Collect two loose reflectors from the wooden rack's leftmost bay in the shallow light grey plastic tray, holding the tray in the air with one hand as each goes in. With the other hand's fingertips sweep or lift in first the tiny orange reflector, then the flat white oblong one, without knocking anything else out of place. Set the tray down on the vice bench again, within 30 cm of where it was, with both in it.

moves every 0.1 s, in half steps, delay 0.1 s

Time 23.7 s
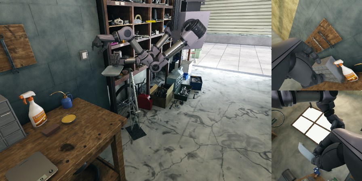C528 R456586525496561421506421439000t516543624i521556626m505555625r489554622l471550610e528585593 L433545479442580485580559508014t515473624i522434625m505456574r489460566l473462560e530581505

B498489487
B494479474
B490469461
B487460450
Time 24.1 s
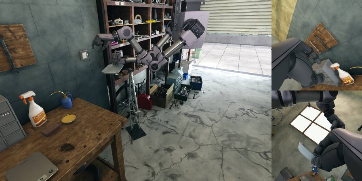C528 R456586534492560421504421439000t516543624i521556626m505555625r489554622l471550610e531585600 L431545489441580488580560505014t515473624i522434625m505456574r489460566l473462560e529581512

B484453441
B482447433
B480443428
R500500500498500501500 B479440423
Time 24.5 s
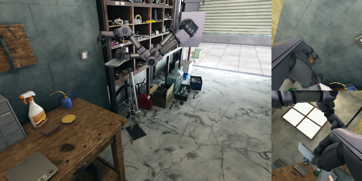C528 R460586578479561423494421439000t516543624i521556626m505555625r489554622l471550610e545585630 L428545538440580498580559491014t515473624i522434625m505456574r489460566l473462560e529581543

B478438421
Rt503523489i498479490 B478437420
R502500499 B478438420
B479442425
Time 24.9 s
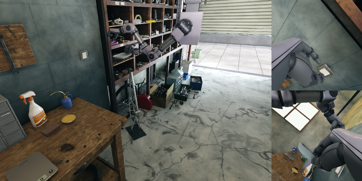C528 R477586636462560430480420443000t516543624i521556626m505555625r489553622l471550610e572585666 L437545604441580511576559473014t515473624i522434625m505456574r489460566l473462560e536580586

B481445430
B483451437
B486458446
B489467457
